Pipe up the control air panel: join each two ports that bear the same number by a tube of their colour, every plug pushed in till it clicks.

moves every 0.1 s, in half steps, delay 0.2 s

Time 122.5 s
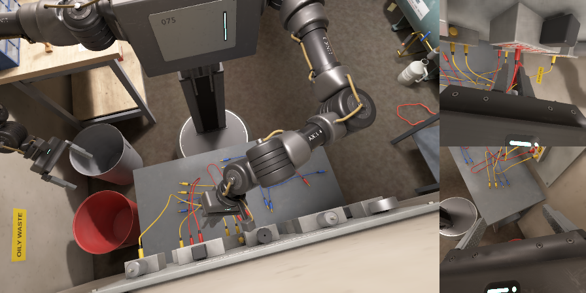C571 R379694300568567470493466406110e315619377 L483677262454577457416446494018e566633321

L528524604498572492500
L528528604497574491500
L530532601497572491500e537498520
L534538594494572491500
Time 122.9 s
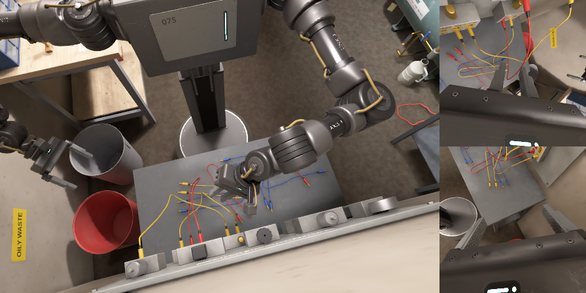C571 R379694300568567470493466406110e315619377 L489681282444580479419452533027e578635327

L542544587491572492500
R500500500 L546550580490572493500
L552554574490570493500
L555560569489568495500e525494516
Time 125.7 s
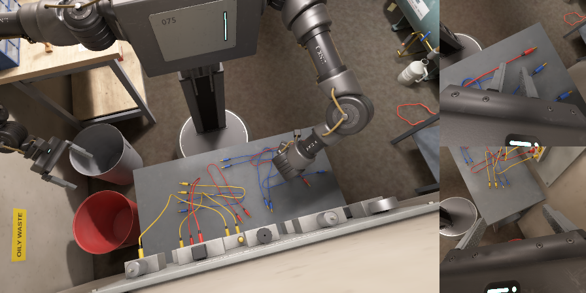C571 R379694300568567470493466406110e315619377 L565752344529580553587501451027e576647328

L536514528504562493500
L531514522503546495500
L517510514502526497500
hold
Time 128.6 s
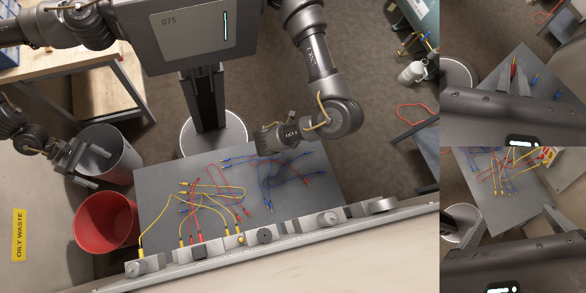C571 R393700303571566474493470405110e316621368 L566743356552574543572490431010e566644324

R612540525509500489473 L427430503505430484500e506452494
R612540525508502491500 L433438497507430490500e535466508
R611540524508504491500e547552402 L442444491509430494500
R610540526507506493500 L450450485510430499500
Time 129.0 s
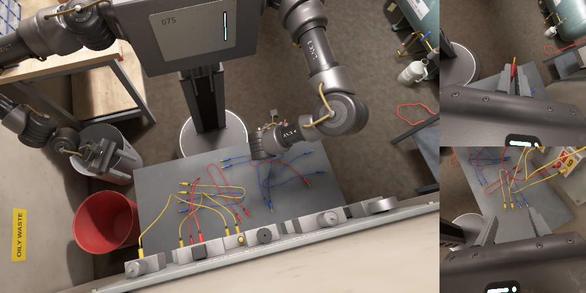C571 R417709307576561479491477403060e320626350 L549726357534568566594479473010e563633320

R611540527507508493500 L457456482511428505500
R609536528507508493500 L465462477510430511500
R612536530507510493500 L471468474508430513500
R612530530504512493500 L478474471504432517500
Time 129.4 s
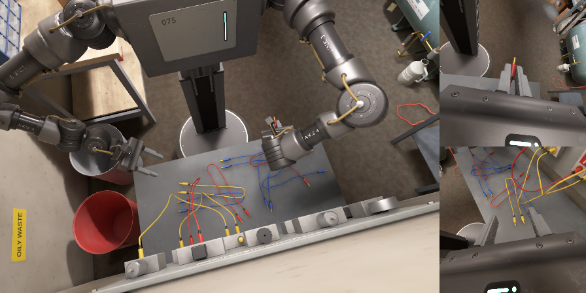C571 R438716312578559479486483402060e330637331 L540717354500563578596479517010e575629324

R614526531504514493500e591602452 L482478469501432520500
R612522532504514493500e598602463 L487482465497432522500
R612518532504516493500 L492486464495434523500
R611514531504518493500 L496490462492436523500
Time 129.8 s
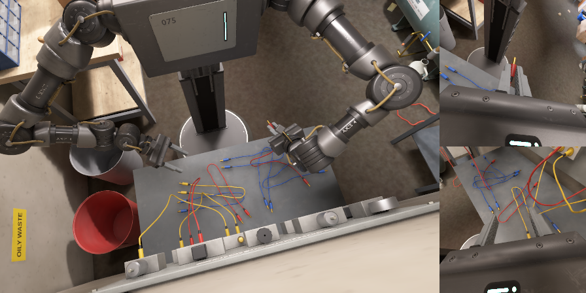C571 R456722316579556475479487403060e345656320 L536713349465559572584487552010e594631336

R612512532506518494500 L496492462488436523500
R612508532505518496500e616608520 L497494460487436520500
R612506532503520495500e623606535 L498496458485436519500
R611504531503520495500 L501498455485436516500
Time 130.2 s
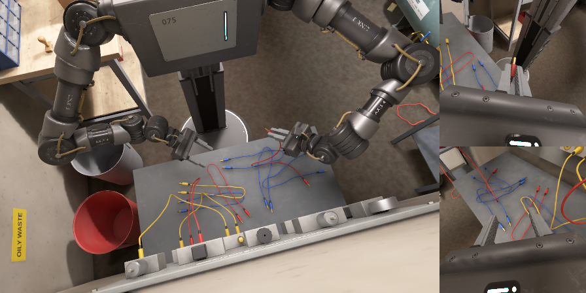C571 R481725323578554468467492406060e365676318 L534710341427553543552502586010e612637356

R611504531503520495500 L501500451487434516500
R611504531503520495500e631586578 L504508446497438512500
R612508532503522495500e636574584 L507514442508442513500
R607512529502520494500e633556582 L510506447518456512500
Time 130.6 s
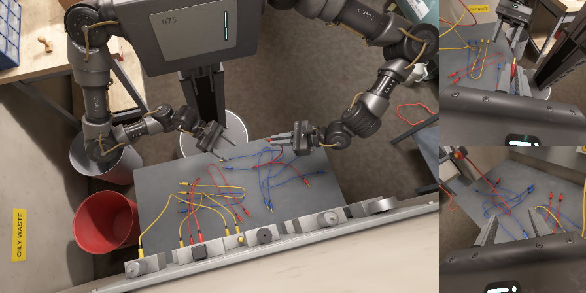C571 R502726329575552460455496411060e388695325 L535710332412547504512513598010e622643378

R601516525502518494500e618538575 L510494459521472511500
R578522520501514496500e588522559 L506490476515488507500
R555524514501512498500e563512543
R528518509 L497498498
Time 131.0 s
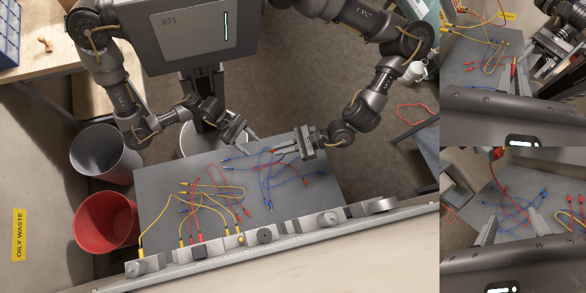C571 R523729334571550451444499417060e413706340 L537710323410541486485502599010e623648385

R509508504
hold
hold
hold
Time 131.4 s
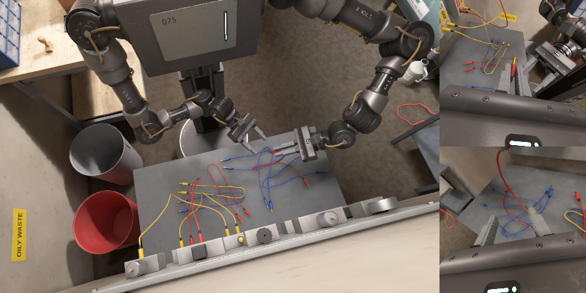C571 R528732336570550449441500419060e422708346 L537709322410540486485500599010e623648384

hold
R519506486
R538510470
R558516454
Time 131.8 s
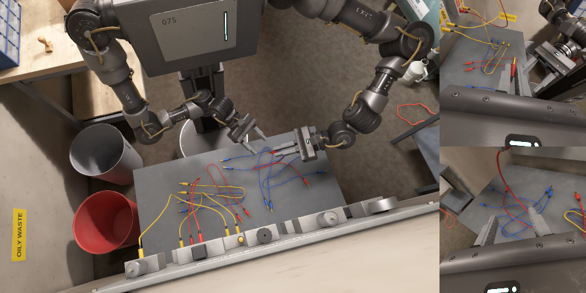C571 R528732335570550449441500419060e422708346 L537709322410540486485500599010e623648384

R569518449
R570520448
R567518453501500498480e546482487
R555516459
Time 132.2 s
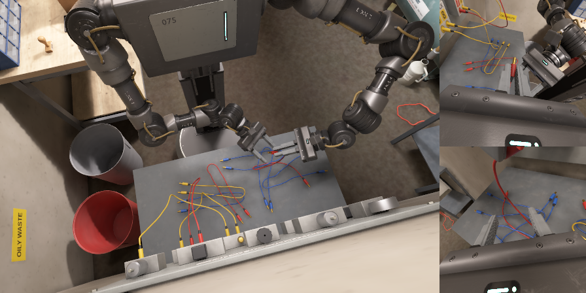C571 R539735327569550448441500420060e427706343 L537710322410540486485500599010e623648384

R545510467500498500460
R526506481500498500460
R510502492500500500473
hold
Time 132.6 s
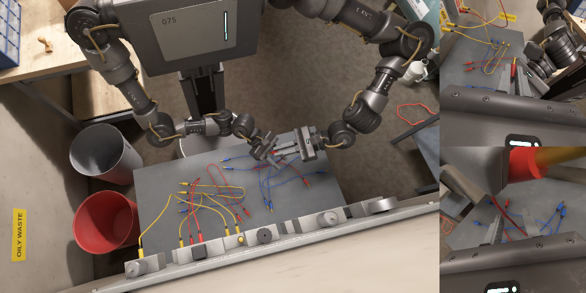C571 R549738319570550449441500419030e435703342 L537710322410540486485500599010e623648384

R499500502
hold
hold
hold
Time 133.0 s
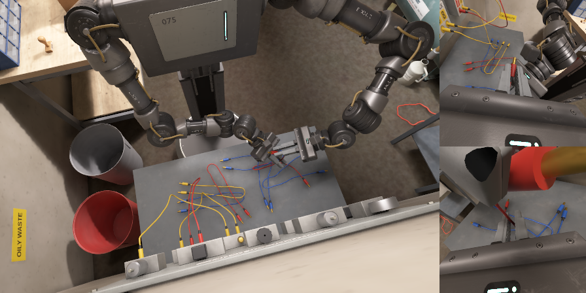C571 R550738319570550449441500420010e437703342 L537709322410540486485500599010e623648384

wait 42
L500496500501500503500
R500510500 L507482500498500518500
R500520500 L516462501495500537500
R500528500 L522442503492500549500
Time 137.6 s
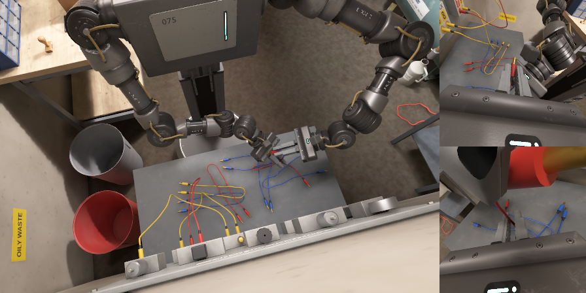C571 R550738319570550449441500420010e437703342 L537709322409539486485500599010e623648384

R500528500 L524426504491500554500
R499528502 L522416503491500554500
R497528501 L519408503491500554500
R499522502 L518398502491500554500
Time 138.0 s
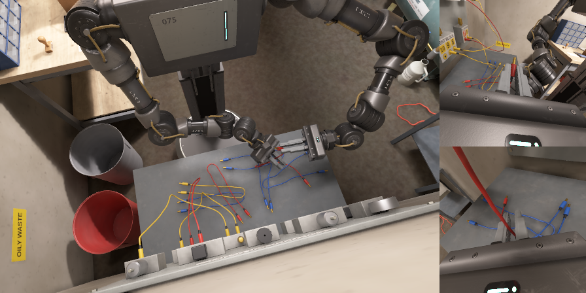C571 R550743319570550449441500420010e437703343 L541698323402509485485500599010e623651389

R500514500 L518388502492500549500
L516380501494500534500
L516376501e515476529
L512376500e522452524
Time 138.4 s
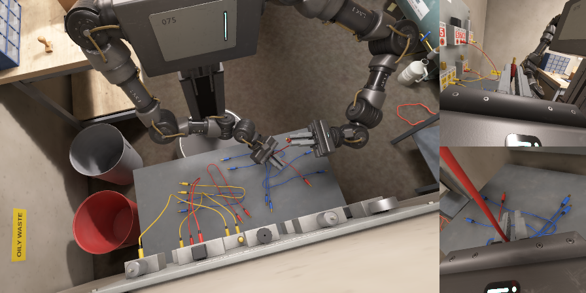C571 R550747319570550449441500420010e438704345 L544678323404476485485500599010e622657396

R498500499500500500514 L512374500
L510376499
L512378500
L512388500
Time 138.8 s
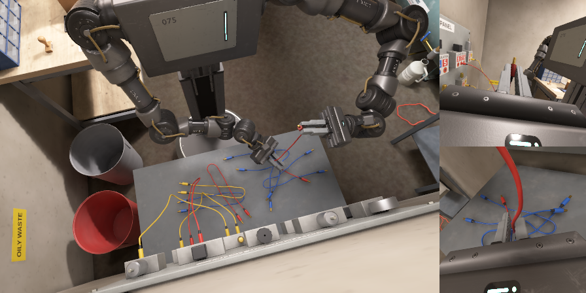C571 R550747319570550449441500419011e438704345 L547655323405473485485500599010e625651401

L512398500
L513410499
L512420500
L507426500
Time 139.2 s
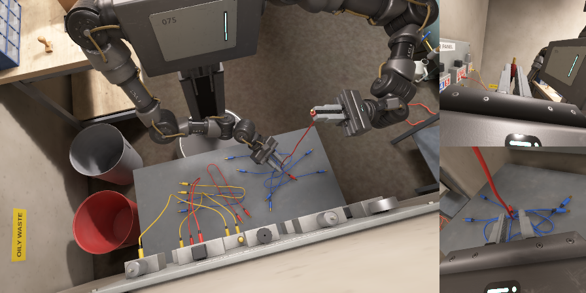C571 R550747319570550449441500419024e438704345 L549634323405473486485500599010e628644404

L503428499
L500426500
L500428500
L500426500
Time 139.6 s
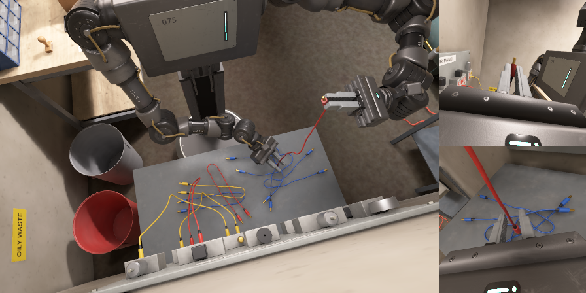C571 R550747319570550449441500419024e438704345 L551620323405473486485500599010e629640404

L500426500e504478491
L498430499
R500498500500500500482 L498432499
L498438499
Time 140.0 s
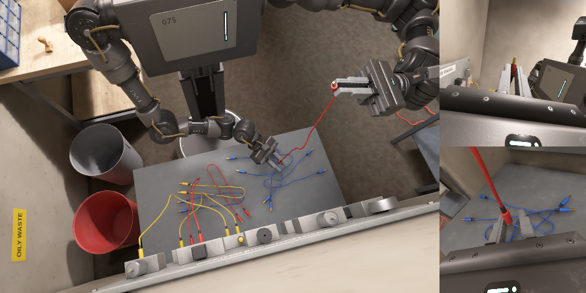C571 R550747319570550449441500419024e438704345 L551606323405473486485500599010e629636403

L500440500
L499440502
L499440502
L500442500
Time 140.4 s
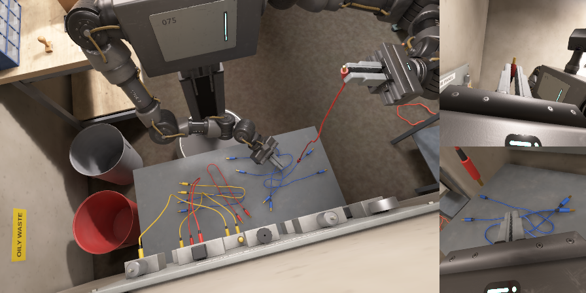C571 R550747319570550449441500420002e438704345 L551594323405473486485500599010e629634400

R496500502500500500540 L500446500
R487494508500500500540 L500464500
R474486519500500500540
R454474534500500500530e457508493
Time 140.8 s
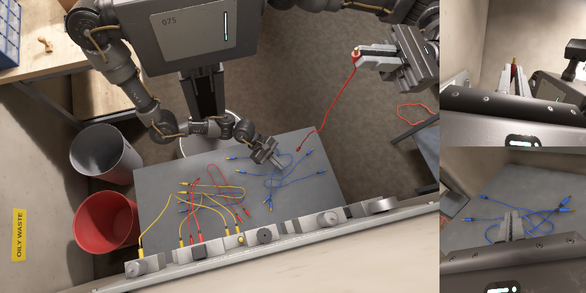C571 R550747319570550449441500420008e437704345 L551583323405473486485500599010e629631397

R435464546e445510493 L497498501
R422458554
R418456556
R424458555
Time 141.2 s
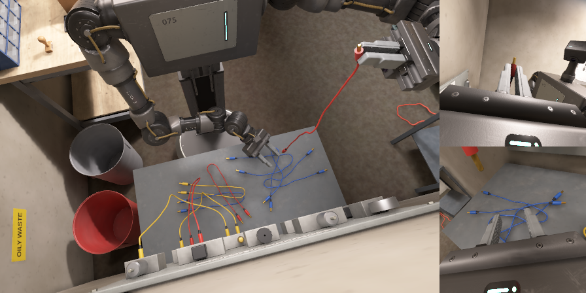C571 R542742325570550449441500419045e430706344 L551582323405472486485500599010e629631396

R433464547
R460478529
hold
R499498502
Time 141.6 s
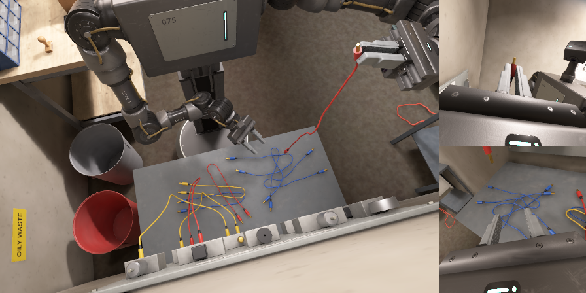C571 R527734336570550449441500419045e420708347 L551582323405473486485500599010e629631396

hold
R500500500
hold
hold
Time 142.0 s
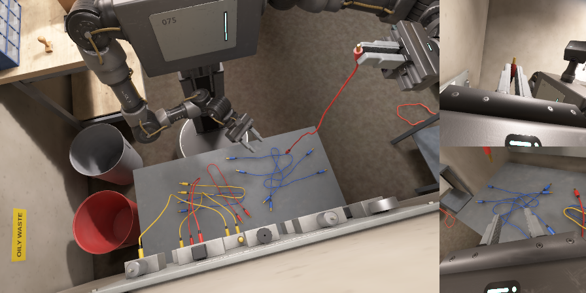C571 R526734336570550449441500420045e419709348 L551582323405473486485500599010e629631396

hold
L500500500
hold
hold
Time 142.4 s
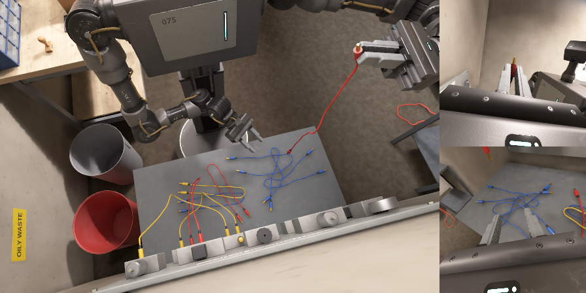C571 R526733336570550449441500420045e419709348 L551582323405473486485500599010e629631396

hold
hold
hold
hold
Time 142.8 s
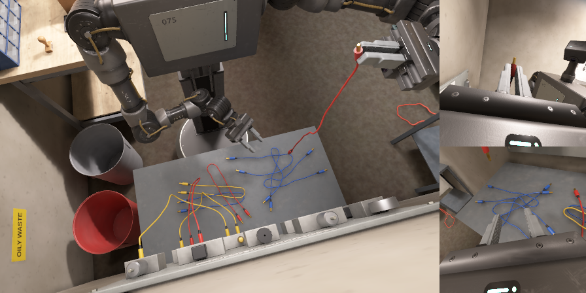C571 R526734336570550449441500420045e419709348 L551582323405473486485500599010e629631396

hold
hold
hold
hold
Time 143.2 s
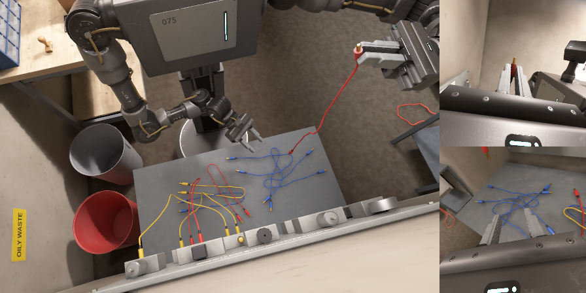C571 R526734336570550449441500420045e419709348 L551582323405473486485500599010e629631396

hold
hold
hold
hold
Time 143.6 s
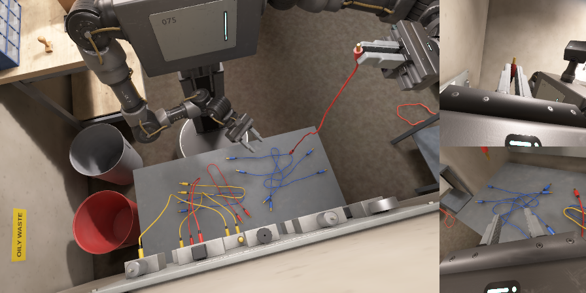C571 R526734336570550449441500420045e419709348 L551582323405473486485500599010e629631396

hold
hold
hold
hold
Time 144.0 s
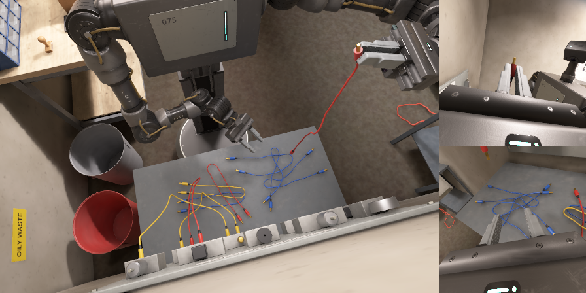C571 R526734336570550449441500420045e419709348 L551582323405473486485500599010e629631396

hold
R474496495503494495500e460492469 L471504498500498493500
R445492488507488490500e418482442 L440508497503496485500
R414488478511482486500e374466418 L406512494505496477500
R399484472515480484500e359448413 L389516490507496474500
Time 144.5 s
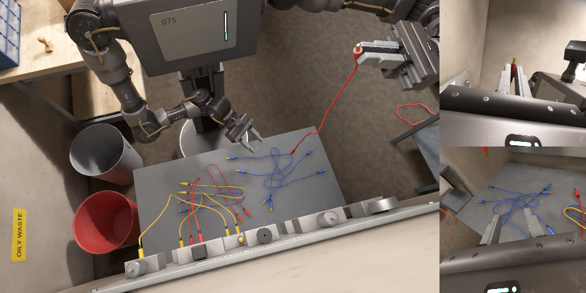C571 R526733336570550449441500419045e418709347 L551582323405473485485500599010e629630395

R388480470519480489500e353426407 L380518491507496471500
R389478473521482497500e366410408 L383518493508494469500
R390476471523486508500e382392407 L386516495506492468500
R391474472525488516500e398372403 L389516495506490468500
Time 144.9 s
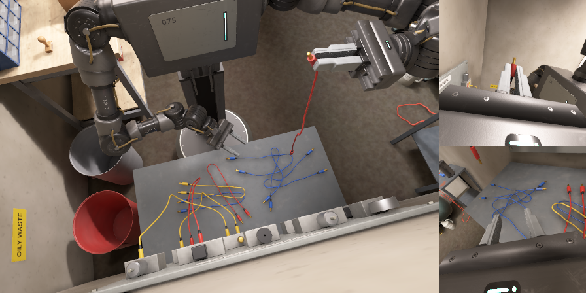C571 R507731332580547463452513413045e393700331 L530585322402489482482499598010e628626386

R388470470528488523500e416346398 L385516494507490471500
R385470471531488530500 L381514492507490471500
R385470468531488537500 L381514492509488472500
R385468468530490541500 L385514494509486472500
